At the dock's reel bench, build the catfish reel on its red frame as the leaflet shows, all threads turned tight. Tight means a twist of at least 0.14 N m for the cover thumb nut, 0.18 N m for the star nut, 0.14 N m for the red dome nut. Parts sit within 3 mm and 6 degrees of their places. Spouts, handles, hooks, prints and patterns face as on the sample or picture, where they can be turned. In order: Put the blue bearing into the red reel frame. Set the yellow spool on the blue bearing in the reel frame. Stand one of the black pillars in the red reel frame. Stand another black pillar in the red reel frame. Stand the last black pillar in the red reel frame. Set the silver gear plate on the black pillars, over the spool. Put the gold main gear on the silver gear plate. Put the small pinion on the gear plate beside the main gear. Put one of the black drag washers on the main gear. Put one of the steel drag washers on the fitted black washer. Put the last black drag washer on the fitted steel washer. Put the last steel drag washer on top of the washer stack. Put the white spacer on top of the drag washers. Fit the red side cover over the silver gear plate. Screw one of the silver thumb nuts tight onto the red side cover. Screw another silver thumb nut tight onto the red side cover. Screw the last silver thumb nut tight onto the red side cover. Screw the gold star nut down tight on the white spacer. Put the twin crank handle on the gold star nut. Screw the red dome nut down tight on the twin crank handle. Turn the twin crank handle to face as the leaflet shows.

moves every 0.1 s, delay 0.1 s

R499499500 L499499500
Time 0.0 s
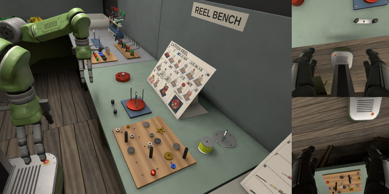C535 R427606340500600500473500596126t518426647i518574647m482574647r482426647e356571355 L433606447500600500527500404126t518574647i518426647m482426647r482574647e357559451

R499496500 L499497500
R499490501e501491500 L499490501e501491500
R498483501e500484500 L498483501e500484500
R498480500e500482500 L498480500e500481500
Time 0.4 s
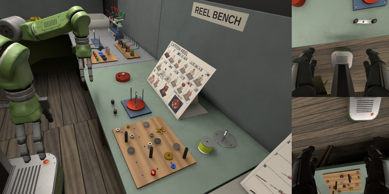C535 R427603340500600500473500596126t518426647i518574647m482574647r482426647e356569355 L433603447500600500527500404126t518574647i518426647m482426647r482574647e357557451

R498485500e501486500 L498485500e501485500
R499493500e501493500 Le501492500
hold
hold
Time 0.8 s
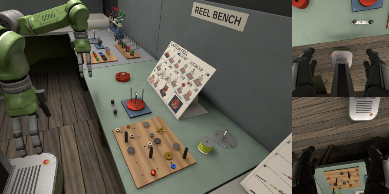C535 R427598340500600500473500596126t518426647i518574647m482574647r482426647e356563355 L433599447500600500527500404126t518574647i518426647m482426647r482574647e357551451

R499499501
hold
R499499502 L498499501500499500500
R501499508 L496499505500494500500
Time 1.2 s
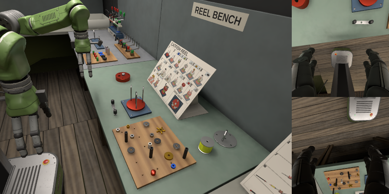C535 R427599340500600500473500596126t518426647i518574647m482574647r482426647e356563355 L433599447500600500527500404126t518574647i518426647m482426647r482574647e357551451

R504499517 L493499511500488499500
R509499529 L489499518500479499500
R512499537 L485499525500471500500
R513498541 L482499531499464500500
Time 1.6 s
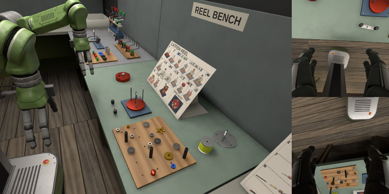C535 R430599349500600500473500596126t518426647i518574647m482574647r482426647e358564357 L430598452501600500549500413126t518574647i518426647m482426647r482574647e355553453

R513498539 L481500533499460500500
R510499531 L480500534500459501500
R506499520 L480499534500459501500
R502499509 L480499533501459501500
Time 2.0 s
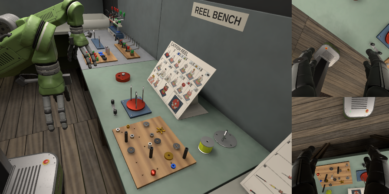C535 R435598364499600499473501596126t518426647i518574647m482574647r482426647e363563360 L422598467501600499590499455126t518574647i518426647m482426647r482574647e348556457

L480500533501459501500
R499499500 L480500534500459501500
L480500534500459500500
L480500534500459500500
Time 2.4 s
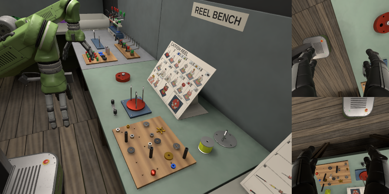C535 R435598366500600500473500596126t518426647i518574647m482574647r482426647e364564360 L413598481501600499599500516126t518574647i518426647m482426647r482574647e343560461

L481499533500459501500
L481499533500458501500
L481500533501459501500e494501508
L480500534500459501500e494499508
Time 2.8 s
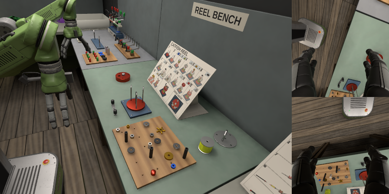C535 R435598366500600500473500596126t518426647i518574647m482574647r482426647e364564360 L405599496501600499570500571126t518574647i518426647m482426647r482574647e339562465

L480499534500459500500e495499509
L480499533500459500500e496500509
L481499532501460501500e498499510
L482500530501463501500e499499510
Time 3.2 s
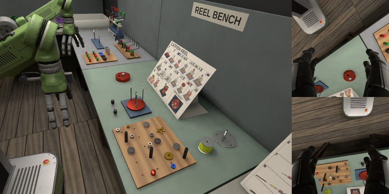C535 R435598366500600500473500596126t518426647i518574647m482574647r482426647e364564360 L396598510501600499516501599126t518574647i518426647m482426647r482574647e337562469

L485500525500469500500e499499509
L489499517500478500500
L493499510501486500500
L496499505501493500500
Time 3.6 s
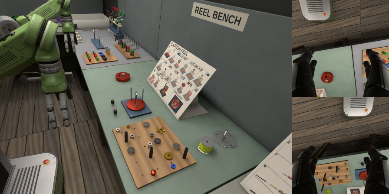C535 R435598366500600500473500596126t518426647i518574647m482574647r482426647e364564360 L391599520500600499475501597126t518574647i518426647m482426647r482574647e336562472

hold
hold
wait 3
R498499499 L499499499
hold
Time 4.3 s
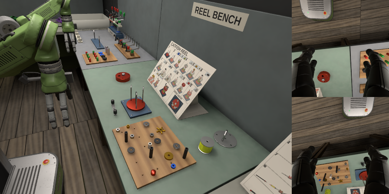C535 R435598366500600500473500596126t518426647i518574647m482574647r482426647e364564360 L390598521500600500472500596126t518574647i518426647m482426647r482574647e336562473

hold
L499499499
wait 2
B505498501
B513495502
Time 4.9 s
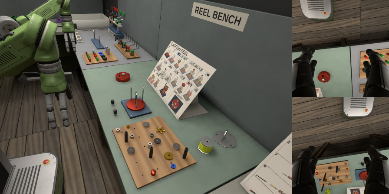C535 R435598366500600500473500596126t518426647i518574647m482574647r482426647e364563360 L390598521500600500472500596126t518574647i518426647m482426647r482574647e336562473

B523491503
R504502499500499500500 B532487504
B541484505
R504502498 B547482505
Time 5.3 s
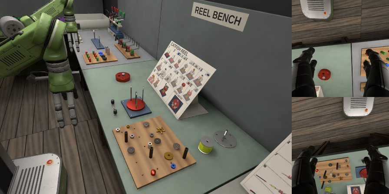C535 R444597366501600500471500596126t518426647i518574647m482574647r482426647e373564360 L397598521501600500471500596126t518574647i518426647m482426647r482574647e345562472

L502500499 B551480506
B553479507
B554479507
B554479506
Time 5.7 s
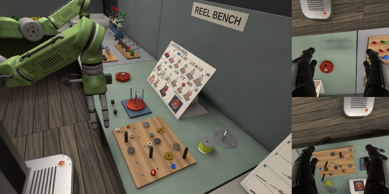C535 R469598366500600500469500595126t518426647i518574647m482574647r482426647e397564359 L420598520500600500469500595126t518574647i518426647m482426647r482574647e366562470

B552480506
B547482506
B541484505
B534486504
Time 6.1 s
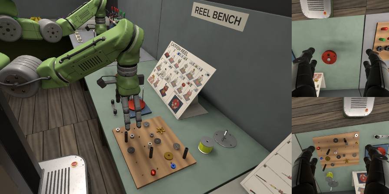C535 R494598367500600500467500595126t518426647i518574647m482574647r482426647e421564358 L442598520500600500467500595126t518574647i518426647m482426647r482574647e389562469

B526490504
B517494503
hold
hold
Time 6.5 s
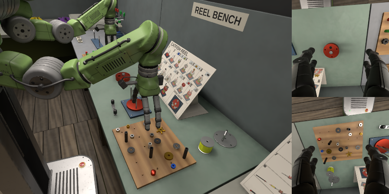C535 R507598368500600500466500594126t518426647i518574647m482574647r482426647e434563358 L453598520500600500466500594126t518574647i518426647m482426647r482574647e400562469

hold
hold
hold
hold
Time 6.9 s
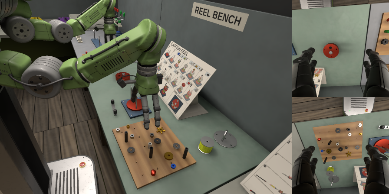C535 R505598368501600500466500594126t518426647i518574647m482574647r482426647e435564358 L452598520501600500466500594126t518574647i518426647m482426647r482574647e401562469

hold
hold
hold
hold
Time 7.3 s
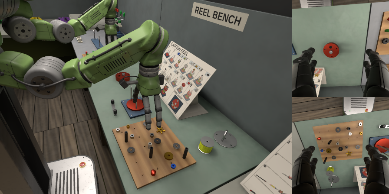C535 R507598368500600500466500594126t518426647i518574647m482574647r482426647e435564359 L453598520500600500466500594126t518574647i518426647m482426647r482574647e401562469

hold
hold
hold
hold
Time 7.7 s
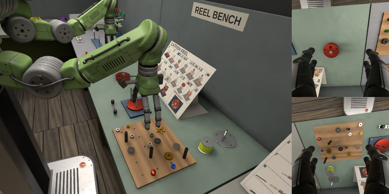C535 R506598368500600500466500594126t518426647i518574647m482574647r482426647e435564359 L452598520500600500466500594126t518574647i518426647m482426647r482574647e401562469

hold
hold
hold
hold
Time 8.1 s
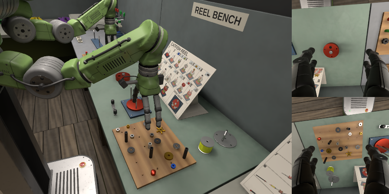C535 R506598368500600500466500594126t518426647i518574647m482574647r482426647e435564359 L453598520500600500466500594126t518574647i518426647m482426647r482574647e401562469

hold
R501501499500501500500t500502500i500498500m500498500r500502500
R502502498500503500500t500508500i500492500m500492500r500508500
R502502496500505500500t500512500i500488500m500488500r500512500
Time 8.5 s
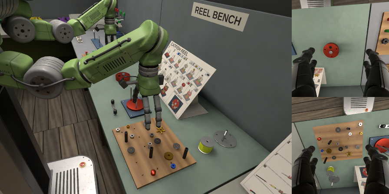C535 R507599368500600500467500595126t518427647i518572647m482572647r482428647e435564359 L453598520500600500466500594126t518574647i518426647m482426647r482574647e401562469

R503503495500506500500t500511500i500489500m500489500r500511500
R504504495500507500500t500508500i500489500m500489500r500511500e506501499
R505505494500508500500t500506500i500489500m500489500r500511500e505500499
R507507493500510500500t500505500i500489500m500489500r500511500e506501499
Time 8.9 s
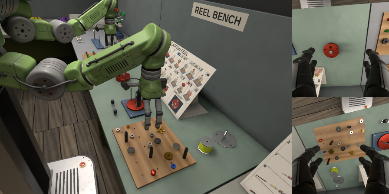C535 R509600366500600500477500597101t518441647i518558647m482558647r482442647e437565358 L453598520500600500466500594126t518574647i518426647m482426647r482574647e401562469

R508508493501511500500t500505500i500489500m500489500r500511500e506502498
R508508492501513500500t500507500i500489497m500489497r500511497e506502498
R508509491500514500500t500508499i500489492m500489492r500511492e506503498
R509509490500514499500t500509500i500488487m500488487r500512487e507503498
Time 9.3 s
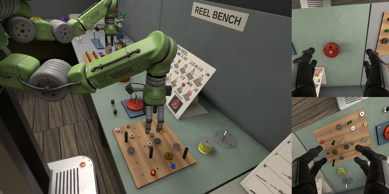C535 R512604363499600501494499600079t518448647i518544646m482544646r482456646e439565358 L453598520500600500466500594126t518574647i518426647m482426647r482574647e401562469

R510509490500515499500t500509496i500489486m500489486r500511486e508504498 Le501499500
R509509490500515500500t500509493i500489491m500489491r500511491
R509509490500515500500t500509490i500490496m500490496r500510496
R509509490499514499500t500511487i500490499m500490499r500510499
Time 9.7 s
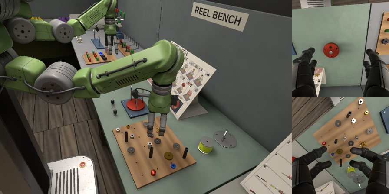C535 R517608359499600501517500599053t518460642i518529631m482529631r482471631e443567357 L453598520500600500466500594126t518574647i518426647m482426647r482574647e401562469

R509509490499514499500t500510491i500494500m500494500r500506500
R509510490500515500500t500508495i500495500m500495500r500505500
R509510490500515500500t500506499i500496500m500496500r500504500
R508509490500514499500t500506500r500503500
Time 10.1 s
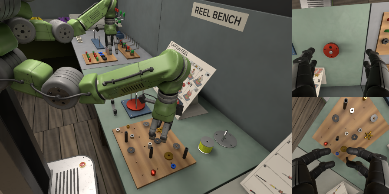C535 R521613355499600500538500592033t518472631i518521631m482521631r482479631e447570355 L453598520500600500466500594126t518574647i518426647m482426647r482574647e401562469

R508509491500514499500t500506500
R508509491500515500500t500503499i500498499m500498499r500502499
R508509491500515500500t500505498i500494497m500494497r500507497
R508510491500514499500t500501500i500500499m500500499r500500499
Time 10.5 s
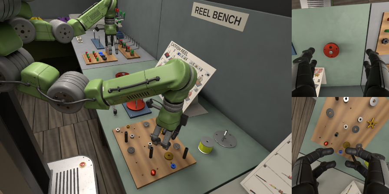C535 R526617351499600500557500582024t518478631i518518630m482518630r482482630e451572354 L453598520500600500466500594126t518574647i518426647m482426647r482574647e401562469

R508510491500515499500t500503499i500497499m500497499r500503499
R508510491500515499500t500501501i500503502m500503502r500496502
R507510491500514500500
R507511491500514500500r500497501
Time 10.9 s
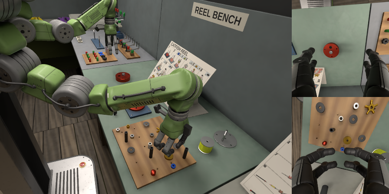C535 R530622347500600500574500567019t518481630i518517630m482517630r482483630e454575353 L453598520500600500466500594126t518574647i518426647m482426647r482574647e401562469

R507511491499515500500
R507511492500515499500i500501500m500501500
R507511492500514499500
R506511492500512499500
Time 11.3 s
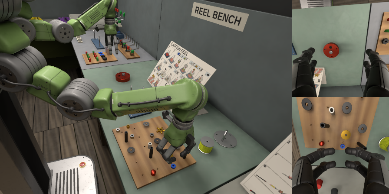C535 R533627343500600500587500549021t518481631i518519631m482519631r482481631e457576351 L453598520500600500466500594126t518574647i518426647m482426647r482574647e401562469

R505510494500510500500
R504510495500509500500
R503509496500507499500
R501507497500505499500
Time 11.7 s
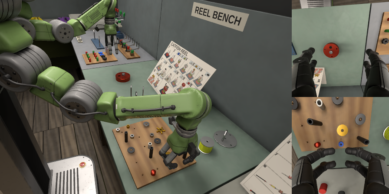C535 R536632341499600500593500536022t518481631i518519631m482519631r482481631e460577350 L453598520500600500466500594126t518574647i518426647m482426647r482574647e401562469

R500505498
R500503500500501500500
R499501500
hold
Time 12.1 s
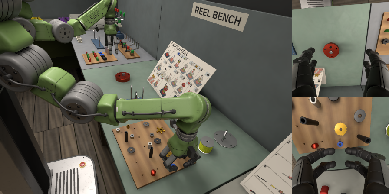C535 R536634340500600501595500532022t518481631i518519631m482519631r482481631e460577350 L453598520500600500466500594126t518574647i518426647m482426647r482574647e401562469

hold
R499508500
R499517500
R499521500499500500500
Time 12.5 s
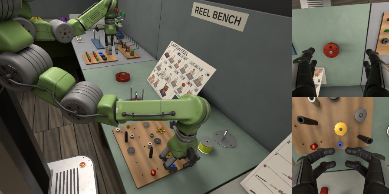C535 R536637340499600500595500532022t518481631i518519631m482519631r482481631e460578350 L453598520500600500466500594126t518574647i518426647m482426647r482574647e401562469

R500519500
R499515500
R499510499500500499500
hold
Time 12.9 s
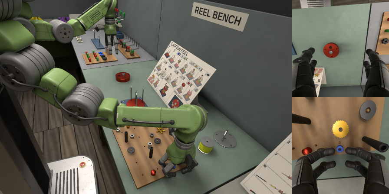C535 R536645340499600500595501533022t518481631i518519631m482519631r482481631e460579350 L453598520500600500466500594126t518574647i518426647m482426647r482574647e401562469

R499501500
hold
hold
R499499500500501500500t500503500i500497500m500497500r500503500
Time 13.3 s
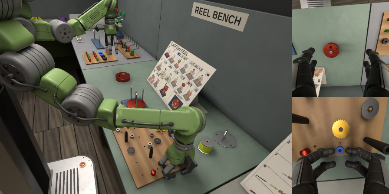C535 R536646340500600500595500533022t518481631i518519631m482519631r482481631e460580350 L453598520500600500466500594126t518574647i518426647m482426647r482574647e401562469

Rt500506500i500495500m500495500r500505500
Ri500495500m500495500
R499499500500499500500t500504500i500495500m500495500r500505500
Rt500498500i500500499m500495500r500505500
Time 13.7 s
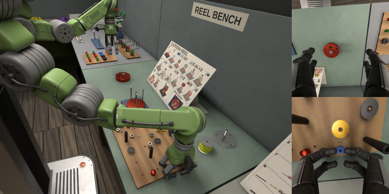C535 R536646340500600500595500532014t518486631i518516631m482515631r482485631e460580350 L453598520500600500466500594126t518574647i518426647m482426647r482574647e401562469

Rt500500498i500497498m500498499r500502499
Rt500504496i500492495m500494496r500505496
Rt500508495i500487493m500490493r500509493
Rt500508496i500487494m500490494r500510494
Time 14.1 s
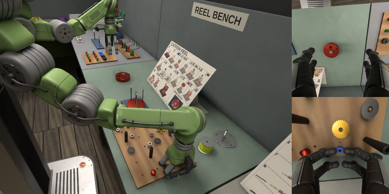C535 R536646340500600500595500532012t518485630i518514630m482509629r482490628e460580350 L453598520500600500466500594126t518574647i518426647m482426647r482574647e401562469

Rt500509496i500487494m500492496r500508496
Rr500507498
R499499499
R499495500
R499488500
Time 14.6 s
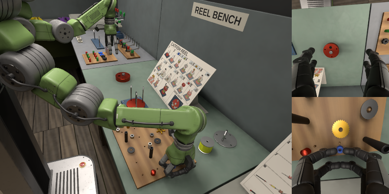C535 R536645340500600500595500533011t518486630i518513630m482506627r482494627e460580350 L453598520500600500466500594126t518574647i518426647m482426647r482574647e401562469

R499477501
R497469504500499500500
R491468520500496500500
R485471536500492500500
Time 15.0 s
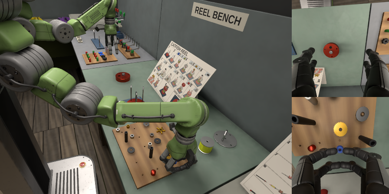C535 R536637341500600500594500533010t518486630i518513630m482506627r482494627e459578350 L453598520500600500466500594126t518574647i518426647m482426647r482574647e401562469

R481477547500490500500
R480482551500489501500
R480487552500489501500i500488494m500494497r500505498
R479488553501489501500
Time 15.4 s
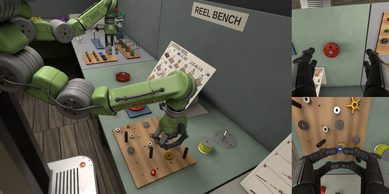C535 R529626359501600499589500545010t518486630i518513630m482506627r482494627e453579357 L452598520500600500466500594126t518574647i518426647m482426647r482574647e401562469

R479489552501488501500
R479489552500488500500m500495497r500504498
R479489552500489500500t500507496
R479488552501489501500
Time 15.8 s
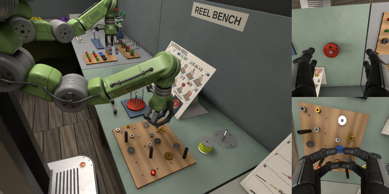C535 R520622381501600499580500560010t518487630i518513631m482506628r482494627e447579364 L453598520500600500466500594126t518574647i518426647m482426647r482574647e401562469

R479488552501489501500
R479489552501489501500i500489494m500496497r500503498
R479489551501489501500
R480489551501489500500m500496498e499490520
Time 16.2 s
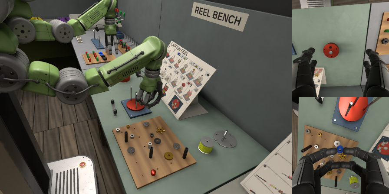C535 R511617404500600499569500572010t518486631i518513631m482506628r482494627e445577371 L453598520500600500466500594126t518574647i518426647m482426647r482574647e401562469

R480492550501489500500
R480495546501490500500
R485501535500492500500
R490506523500495500500
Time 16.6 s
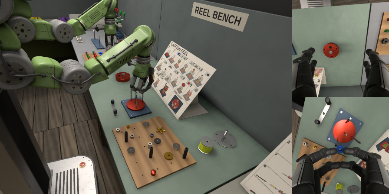C535 R502614426500600499557500582010t518486631i518513631m482506628r482494627e444574380 L453598520500600500466500594126t518574647i518426647m482426647r482574647e401562469

R495505510501497500500
R498501502
R499499498501500500500
hold
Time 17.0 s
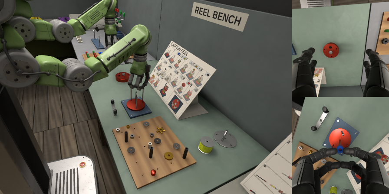C535 R499615432500600499552500585010t518486631i518513631m482506628r482494627e444575383 L453598520500600500466500594126t518574647i518426647m482426647r482574647e401562469

R500500498
R501505498
R501509498
R500512498
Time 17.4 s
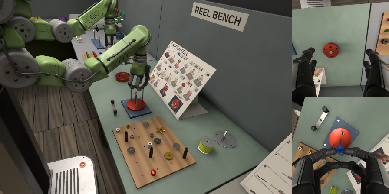C535 R500616432500600500553500585010t518486631i518513631m482506628r482494627e444575383 L452598520500600500466500594126t518574647i518426647m482426647r482574647e401562469

R500512498
R500512498
R500513499
R499519499
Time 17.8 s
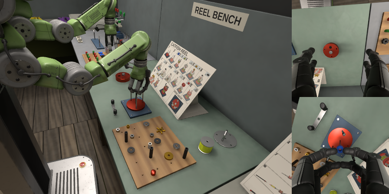C535 R500622432500600500553500585010t518486631i518513631m482506628r482494627e443578382 L453598520500600500466500594126t518574647i518426647m482426647r482574647e401562469

R499526499
R499530499t500508496i500488494m500494497r500505498
R499530499t500509495i500487493m500494496r500506497
R499524498
